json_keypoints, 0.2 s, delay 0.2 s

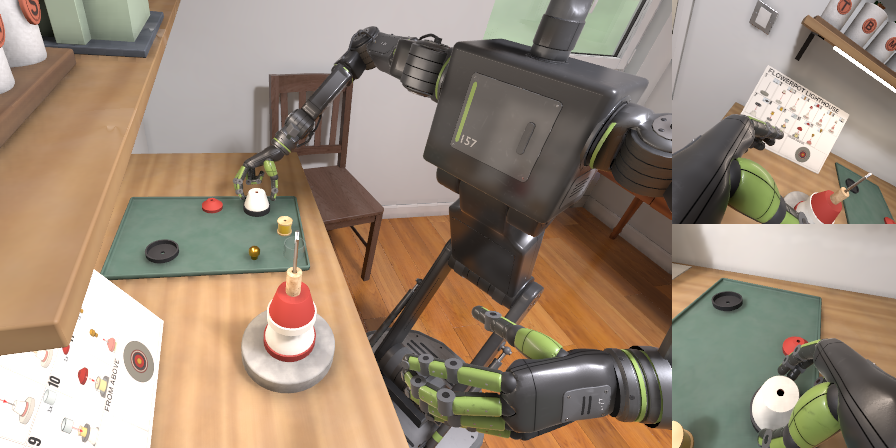R 302 -473 51, 28 40 -87, 82 -58 0, 64, tips 15 5 125, 23 84 125, 7 85 126, -10 40 66, -21 39 59. L 474 198 307, -1 -93 -38, -100 1 0, 96, tips 15 12 123, 21 -106 124, 4 -106 125, -13 -107 122, -28 -104 102. Base. Camera 756 286 625, -57 -57 -59, -76 64 12
{"right": {"points": [268.8, -520.7, 155.9, 268.1, -448.8, 51.1, 336.8, -497.4, 51.0], "thumb": [15.5, 5.4, 124.6], "index": [23.4, 83.9, 125.2], "middle": [6.7, 85.1, 125.7], "ring": [-9.7, 40.2, 65.9], "little": [-21.0, 38.6, 59.2]}, "left": {"points": [475.2, 309.5, 352.5, 416.1, 198.8, 307.5, 532.1, 197.8, 307.1], "thumb": [15.1, 12.0, 123.1], "index": [21.1, -105.7, 124.2], "middle": [4.0, -106.2, 125.3], "ring": [-12.5, -106.9, 121.5], "little": [-28.1, -104.4, 102.2]}, "base": [0.0, 0.0, 0.000]}

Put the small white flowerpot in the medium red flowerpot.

{"right": {"points": [271.3, -517.5, 149.4, 275.7, -449.3, 44.4, 334.2, -490.7, 44.4], "thumb": [14.5, 11.8, 124.6], "index": [23.4, 75.8, 125.2], "middle": [6.7, 81.3, 125.8], "ring": [-9.8, 39.9, 65.1], "little": [-20.7, 38.6, 59.4]}, "left": {"points": [475.1, 309.7, 352.4, 416.0, 199.0, 307.6, 532.0, 198.0, 307.1]}, "base": [0.1, -0.1, 0.000]}
